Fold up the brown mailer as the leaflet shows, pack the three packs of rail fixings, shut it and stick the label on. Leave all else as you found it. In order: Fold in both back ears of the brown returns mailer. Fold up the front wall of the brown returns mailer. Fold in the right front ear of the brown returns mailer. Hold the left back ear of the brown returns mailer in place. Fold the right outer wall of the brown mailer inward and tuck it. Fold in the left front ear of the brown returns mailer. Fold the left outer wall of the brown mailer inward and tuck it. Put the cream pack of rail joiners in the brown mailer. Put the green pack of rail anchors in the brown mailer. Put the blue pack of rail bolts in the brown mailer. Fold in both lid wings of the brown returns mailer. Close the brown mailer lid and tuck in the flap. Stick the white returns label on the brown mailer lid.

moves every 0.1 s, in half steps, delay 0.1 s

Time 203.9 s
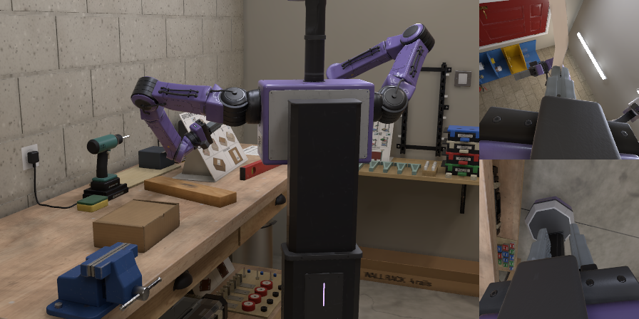C513 R590604821500600500600500507030e649516771 L487591819582459539475412460000e426553742

L561560504438532537500
L555554501435528537500
L551548497435526534500e552420549
L549540490441524531500
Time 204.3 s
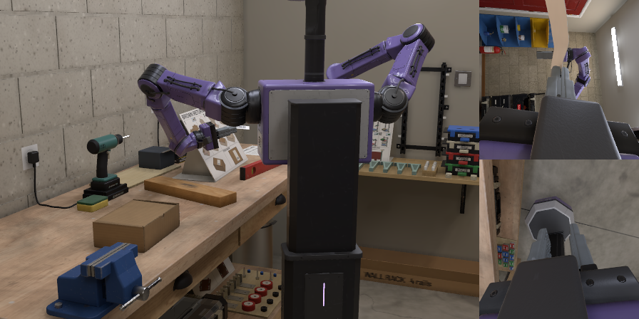C513 R590604821500600500600500507030e649516771 L496600820594487533488401493000e431543750

L548530483448522527500
L548518477460520520500
L544508473470520513500
L531502477
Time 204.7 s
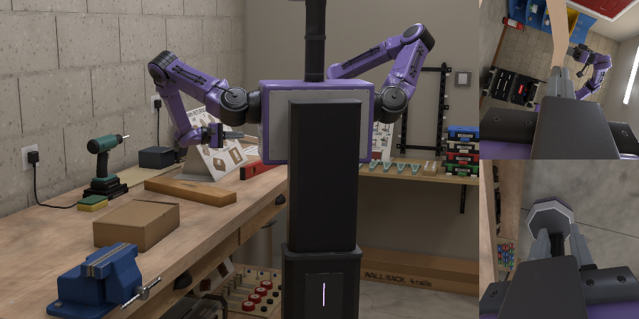C513 R590604821500600500600500507030e649516771 L503605817597507523502402520000e438534755

L518500484
hold
hold
hold
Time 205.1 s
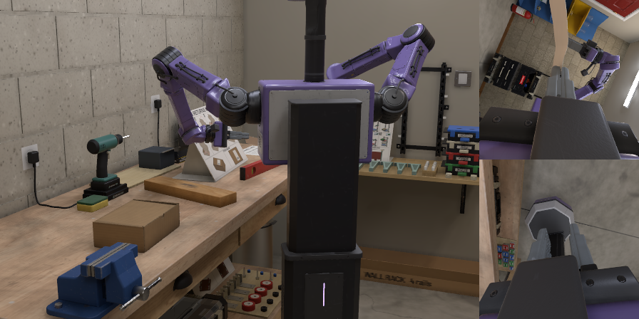C513 R590604821500600500600500507030e649516771 L506605815598509517505403525000e440533756

hold
B500500504
B500500510
B500500519
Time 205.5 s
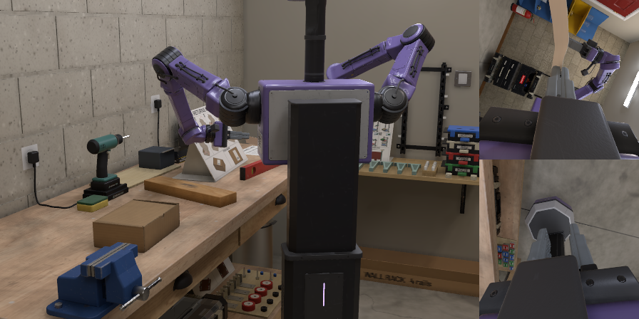C513 R589604822500600500600500507030e648516772 L506605815598509518505403525000e439533755

B500500527
R497500500 B500500535
B500500542
R497500500 L499498499 B500500549
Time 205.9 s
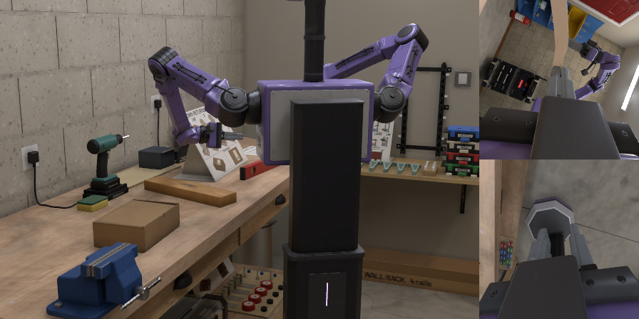C513 R580604824500600500599500515030e642516780 L498605810596509525503403525000e435533745

L499498499 B500500555
B500500562
B500500568
L499500499 B500500573
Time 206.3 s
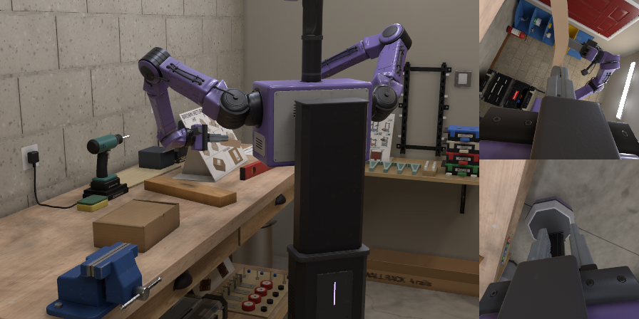C513 R561604826500600500595500530030e628516793 L482605800591509540499403526000e431533724

B500500577
R499500499 L499500499 B500500582
B500500586
B500500588
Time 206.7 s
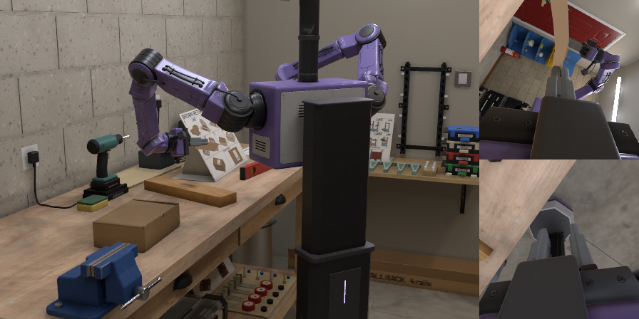C513 R535604824500600500586500550030e607516807 L463605782580509559493403525000e430533696

R499498499 B500500590
B500500591
B500500592
B500500592
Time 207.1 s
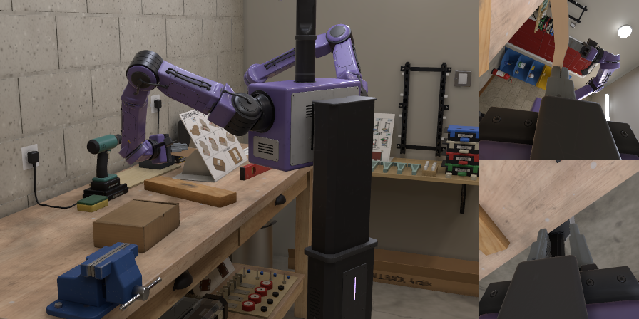C513 R506604815500600500571500570030e580516816 L447605756563509577487403522000e436533665

B500500592
B499500591
B499500588
B500500585
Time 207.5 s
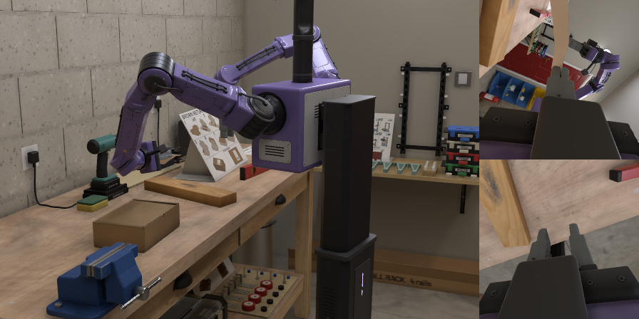C513 R483604802500600500554500584030e559516819 L439605731545509589483403519000e446533643

B500500582
B500500578
B500500573
B500500567
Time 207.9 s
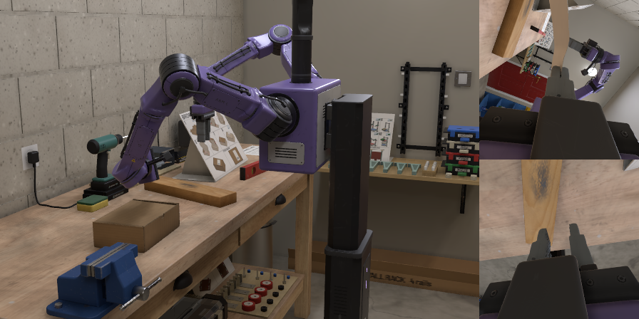C513 R462604780500600500531500595030e527516815 L436605700521509597478403514000e468533615

R501500501 B500500561
B500500555
B500500548
L500500503 B500500541
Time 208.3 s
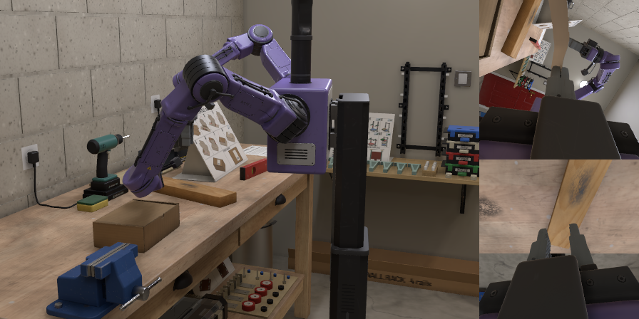C513 R451604763500600500515500599030e511516809 L439605681505509599477403510000e483533602

R501500501 B500500533
B500500526
R501500504 L500500503 B500500518
B500500510
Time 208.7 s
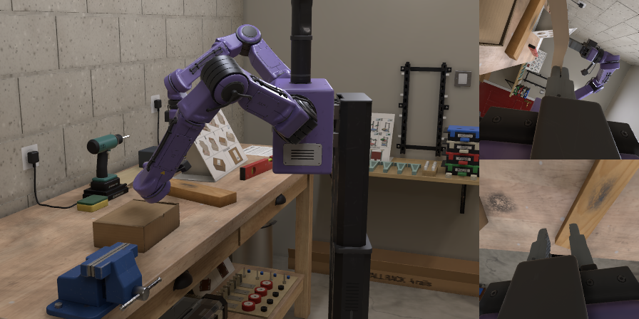C513 R446604754500600500506500600030e503516805 L442605670496509599476403508000e492533597

hold
L500500503
hold
hold
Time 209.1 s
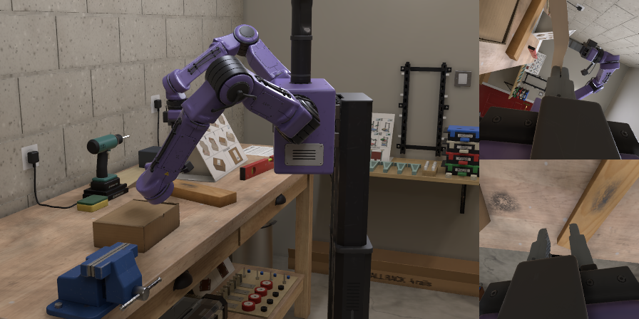C513 R446604753500600500505500600030e502516805 L442605670495509599476403508000e492533596

hold
R492504480499498501470 L490524501499500496500
R483508460494496503500 L477548503496500490500
R469514432490492504500 L467570504494500486500
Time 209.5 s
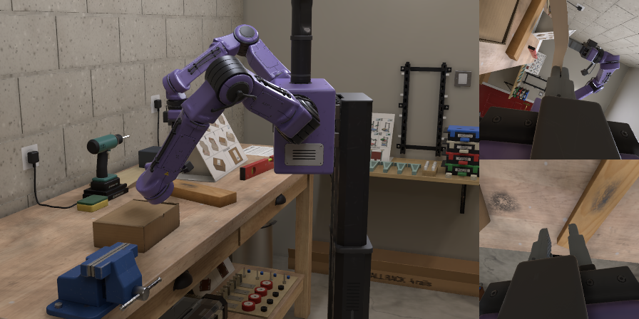C513 R445604752500600500505500600000e501516804 L442606670495510599475404508000e490535597

R458520410486490506500e446518458 L463578503494500483500
R448524388484488507500e438526446 L470566501493500482500
R445526374483486508500e432532438 L482550501492500477500
R441528364482486510500e429538429 L490534501490500473500
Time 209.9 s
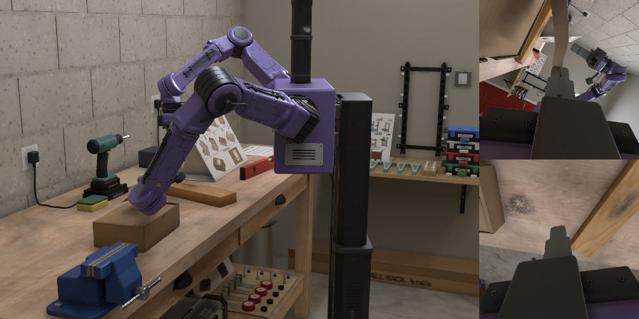C513 R439607739497600494500506600000e493519797 L437617670496513599467406511000e484541600

R441528359480484511500e431544425 L496524501489498472500
R438530356479484510500e434550422 L496520501489498472500
R436530354477484511500e438556421 L496518501489498472500
R436530354477484511500e441562418 L494516503490500473500
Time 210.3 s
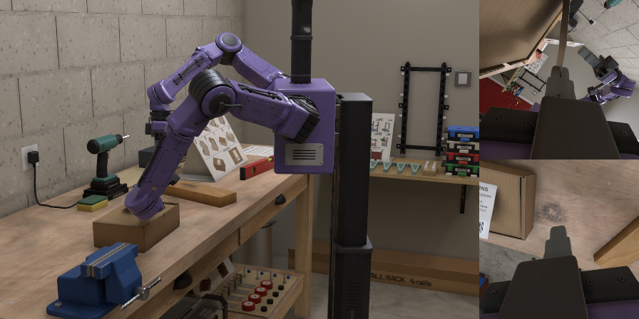C513 R431611719494599484492515598000e483526785 L436621670498518598454413515000e481541603

R438532356479484513500e446566415 L494514503490500470500
R438536359480486511500e450574411 L494512503489500466500
R442544363482488510500 L494512503486500460500
R448558374484490507500 L494510503487500465500
